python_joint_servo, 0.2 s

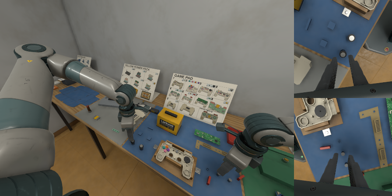R joints 109 46 -112 138 -87 75 -147, 421 -199 64, 0 0 -100, 83 -56 0, 27. L joints 121 49 -123 140 96 -69 20, 408 236 80, 0 0 -100, -90 -44 0, 31. Torso joints 603. Base. Camera 137 34 545, 77 31 -56, 38 -93 0
right.servo_j([1.906, 0.796, -1.953, 2.401, -1.520, 1.307, -2.567])
right.gripper.move(0.027)
left.servo_j([2.110, 0.860, -2.154, 2.444, 1.673, -1.212, 0.348])
left.gripper.move(0.031)
torso.move(0.603)
base.move(0.000, 0.000, 0.000)

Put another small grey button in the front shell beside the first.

right.servo_j([1.885, 0.795, -1.962, 2.401, -1.548, 1.300, -2.560])
